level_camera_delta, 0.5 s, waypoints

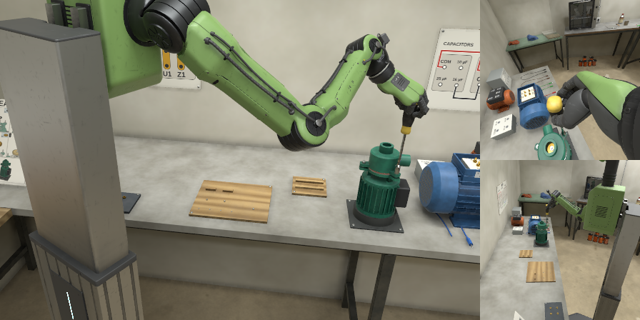R 462 386 1065, 37 79 48, 71 9 -70, 26, tips 14 26 124, 24 67 126, 6 67 124, -10 43 56. Base. Camera 767, 1 46 89, 100 -2 0

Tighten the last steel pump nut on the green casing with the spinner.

R504499503464471531507t500496499i500504500m500504500r500499502 B500500500
